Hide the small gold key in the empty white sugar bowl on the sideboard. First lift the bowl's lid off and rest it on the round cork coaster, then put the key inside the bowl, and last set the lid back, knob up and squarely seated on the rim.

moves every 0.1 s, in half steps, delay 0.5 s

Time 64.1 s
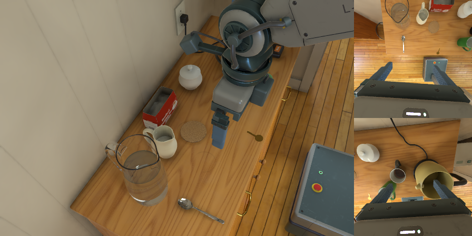C551 R549645482500600500546500589110e628622453 L521611328494599509553496585110e587512272

L497544486505508511500
L496546496505506512500e524640474
L493546505507506513500e524658482
L494548518507506513500
R502496500 L492548525507506513500
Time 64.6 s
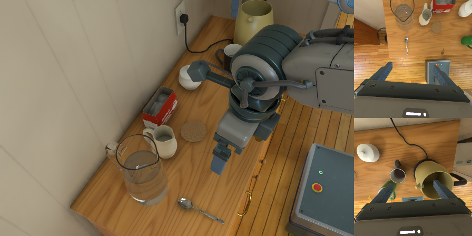C551 R549645482500600500546500589110e628622454 L520617319488598514557495582110e596539256

L491546537505504512500
L487544549505504512500
L486540561507504513500
L483534571507504513500
L485528577507502513500
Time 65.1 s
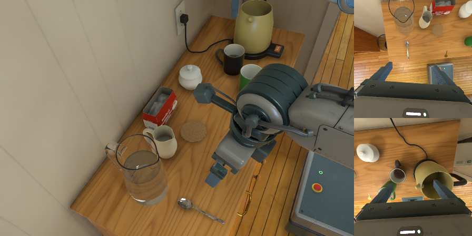C551 R549645482500600500546500589110e628622454 L518627319481596520562496579110e600568253

L484522583505502511500
L484518585505502511500
L486512589505502509500
L488506589505500509500
L490500589505500509500
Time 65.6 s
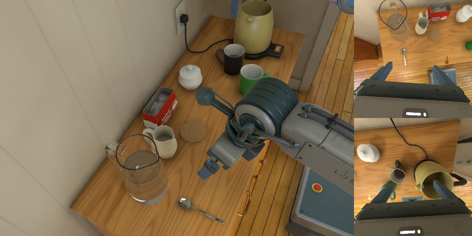C551 R548645482500600500546500589110e628622454 L515636330473593525564498577110e601599263

L490494587
L492490584503502506500
L495488580503502506500
L497486574
L498484568504500504500
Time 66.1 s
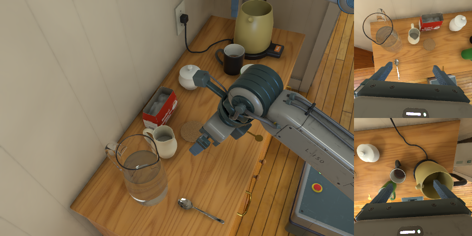C551 R548645482500600500546500589110e628622454 L511640348468590528565499576110e598621283

L500484562504500504500
L501484554
L502484544
L501486534502500502500
L502490526
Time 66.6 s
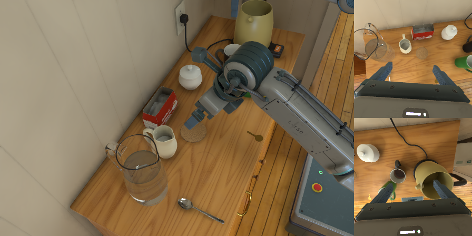C551 R548645482500600500546500589110e628622453 L509639364464588531566500575110e595632303

L503492516
hold
hold
hold
hold
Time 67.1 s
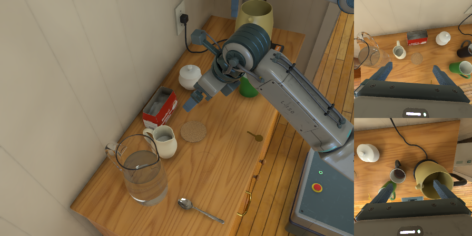C551 R549645483500600500546500589110e628622453 L509636374463587532566500575110e594635314

hold
L506496503
L506494503
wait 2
L504496500
hold
